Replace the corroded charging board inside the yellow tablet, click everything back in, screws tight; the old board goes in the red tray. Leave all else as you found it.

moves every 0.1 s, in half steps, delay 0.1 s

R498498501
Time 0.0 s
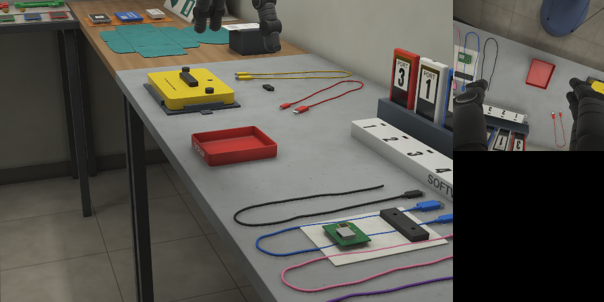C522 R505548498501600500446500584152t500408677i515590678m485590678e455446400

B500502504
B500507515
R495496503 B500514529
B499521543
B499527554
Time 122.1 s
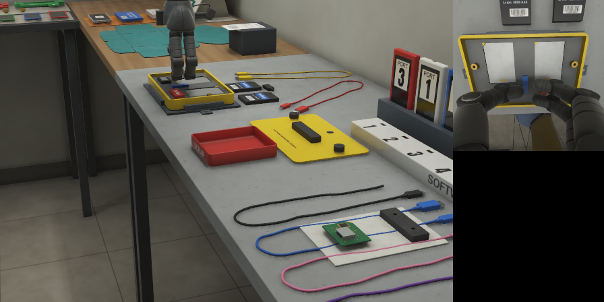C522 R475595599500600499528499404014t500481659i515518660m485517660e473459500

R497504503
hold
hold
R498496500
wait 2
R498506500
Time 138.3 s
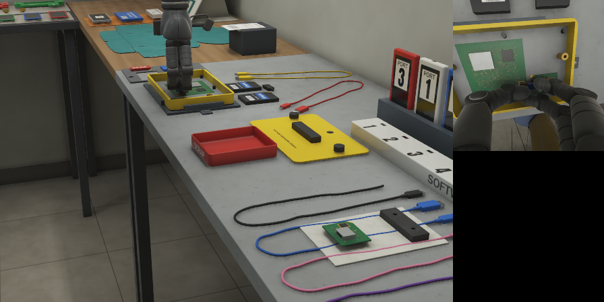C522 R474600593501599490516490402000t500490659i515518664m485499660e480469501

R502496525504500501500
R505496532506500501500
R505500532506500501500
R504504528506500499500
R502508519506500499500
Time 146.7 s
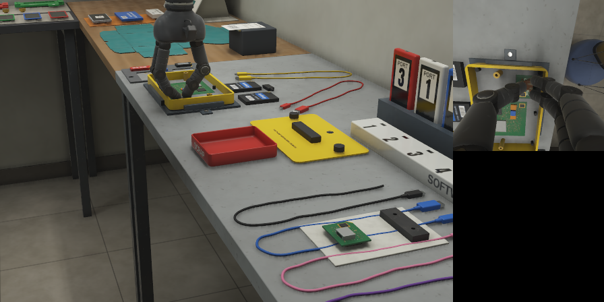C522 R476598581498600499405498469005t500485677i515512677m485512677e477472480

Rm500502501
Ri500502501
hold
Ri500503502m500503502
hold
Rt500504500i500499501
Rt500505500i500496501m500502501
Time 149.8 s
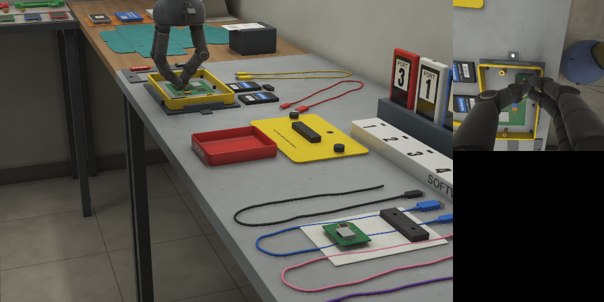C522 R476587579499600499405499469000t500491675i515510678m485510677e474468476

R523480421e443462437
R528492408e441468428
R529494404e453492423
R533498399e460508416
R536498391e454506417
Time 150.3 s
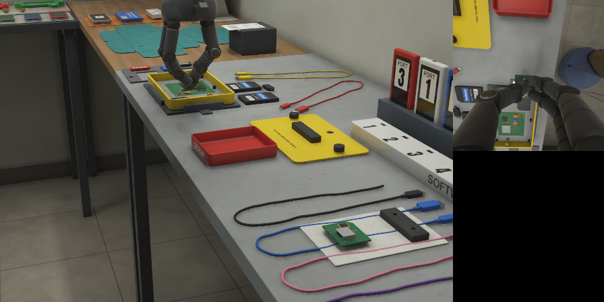C522 R483583558498600500405498469000t500491675i515510678m485510677e461463458

R538496384e445500421
R536496383498500500500e441496430
R533496387e441492438
R531496396
R531496407
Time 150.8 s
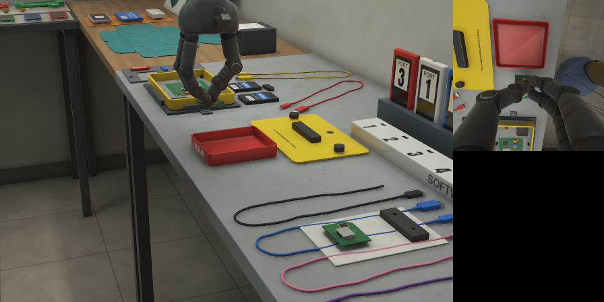C522 R493583528498600500405498469000t500491675i515510678m485510677e446463437

R525504422
R520510435
R512522458
R505532481
R501530496
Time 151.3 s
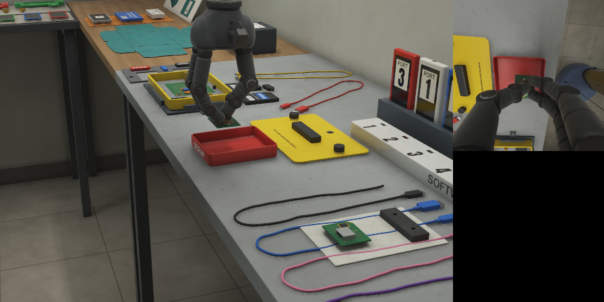C522 R499586512498600500405498469000t500491675i515510678m485510677e437462429

R500522502
R498510501
hold
hold
hold
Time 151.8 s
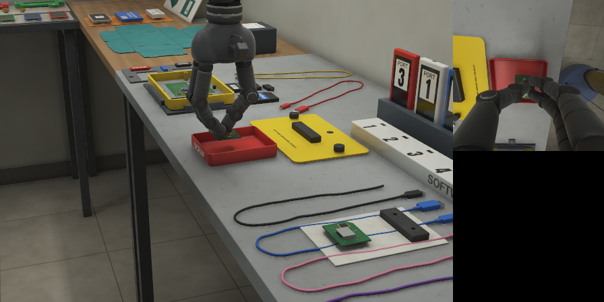C522 R499591511498600499405498469000t500491675i515510678m485510677e439464429

hold
hold
hold
R498498501
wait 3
R500510500
R504522499
R504528499
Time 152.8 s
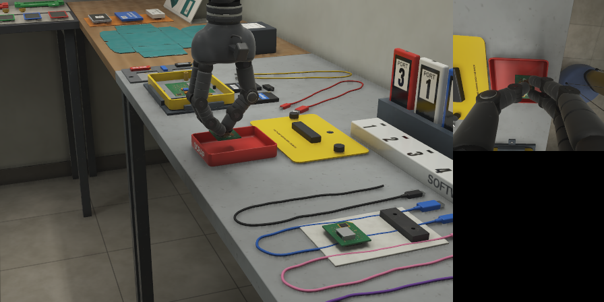C522 R499592511498600499405498469000t500491675i515510678m485510677e440465430

R504526499
R502518500
R500512500
hold
hold
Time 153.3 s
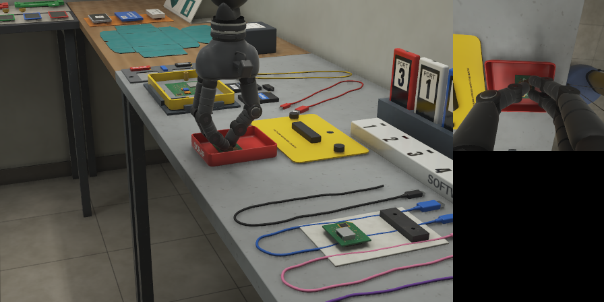C522 R501599511498600499405498469000t500491675i515510678m485510677e444468430

hold
Ri500483492m500484493
Rt500514493i500488494m500488495
Rt500503498i500497498m500497498
Rt500495501i500503500m500503501
Rt500494502i500504501m500504501
Rt500493502i500504501
Rt500494502
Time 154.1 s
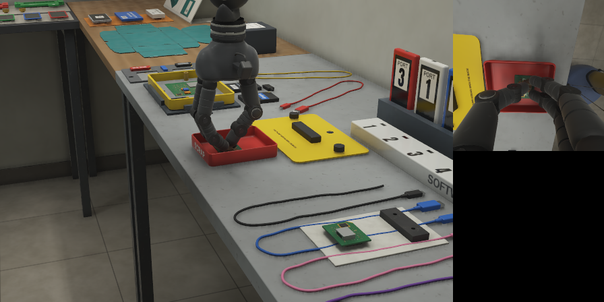C522 R501599511498600499405498469000t500489675i515511677m485511677e444468430

Rt500495501
R498496501
R498482501
R498466500t500501500
R499444498t500502500
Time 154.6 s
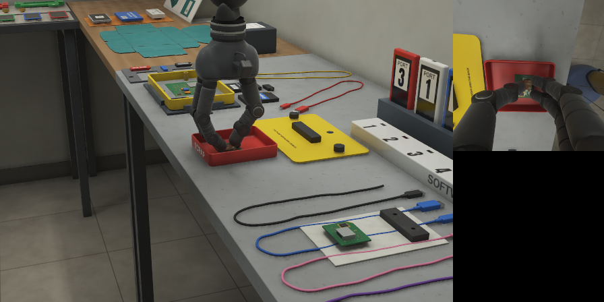C522 R501598511498600499405498469009t500482677i515514678m485514678e443468430

R502430490t500503500
R515434463
R531448431
R546470404
R551488389
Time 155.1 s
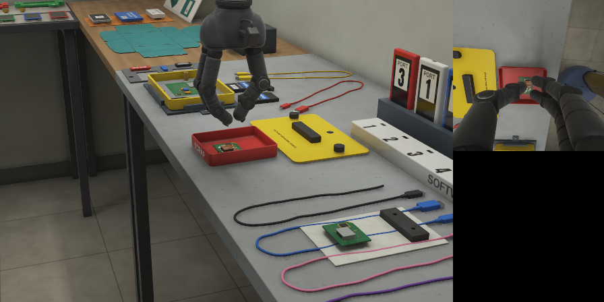C522 R504584504498600499405498469006t500485677i515514678m485514678e434460428

R554498386
R551498389
R552496385
R552496387
R551498389
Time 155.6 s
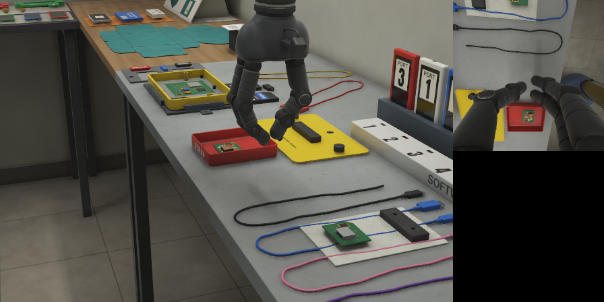C522 R518582474498600500405498469006t500485677i515514678m485514678e427459425

R553498391
R550498397
R546498404
R539498415499502498500
R535502424
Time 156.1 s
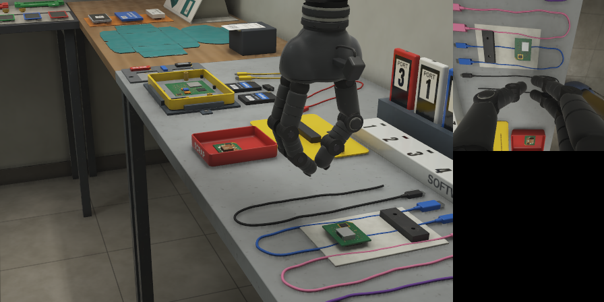C522 R532582446498600500405498469006t500485677i515514678m485514678e428459426

R526520444
R517536465
R508542485
R500538498
R497526503e519528490
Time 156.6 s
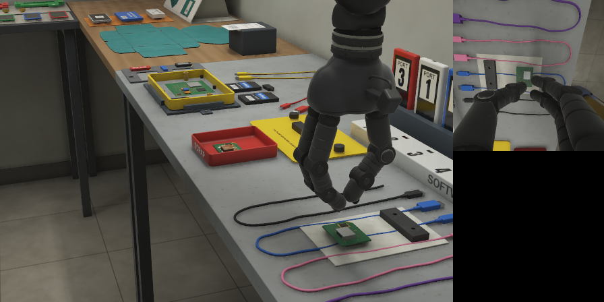C522 R538589433498600500405498469006t500485677i515514678m485514678e433463425

R498516501
R498508501
hold
hold
hold
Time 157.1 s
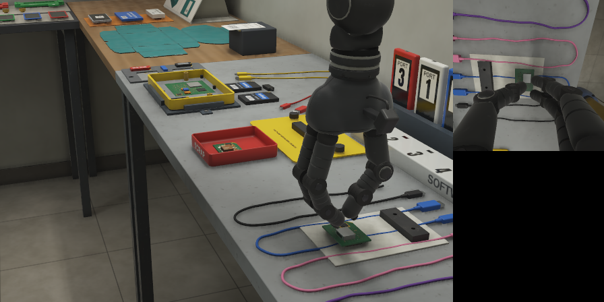C522 R538594433499600500405498469006t500485677i515514678m485514678e434466423

hold
R503498495500498500500
R508498492500496500500
R508496492
R506496493
hold
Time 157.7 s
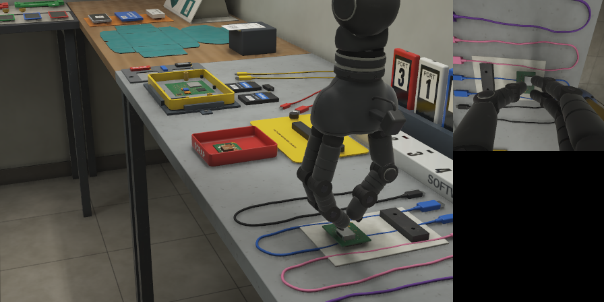C522 R539594431498600500405498468006t500485677i515514678m485514678e435466424

hold
hold
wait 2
R498506501
R498514501
R498518501
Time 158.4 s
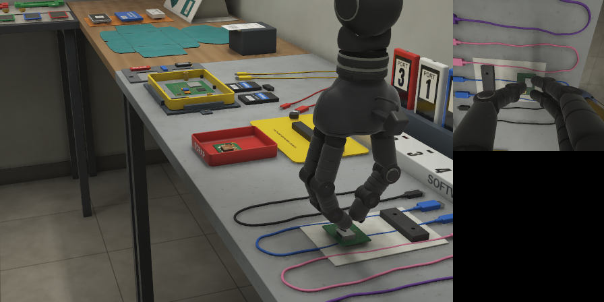C522 R540594431499600499405498468006t500485677i515514678m485514678e435467424

R496516501
R496510501
R498506500
R498504501
R498506501
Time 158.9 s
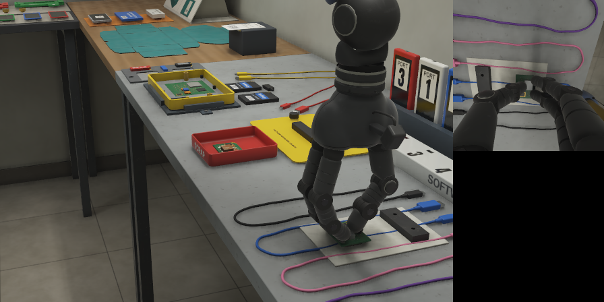C522 R540598431499600499405499468006t500485677i515514678m485514678e436468423

Rt500499500
hold
hold
Rt500501500i500495500m500495500
Rt500501500m500499500
Ri500495500
Ri500499500m500499500
Rt500506498i500496498m500495498
hold
Rt500505498
Rm500496499
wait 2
R500502502
R500500502
R500496502
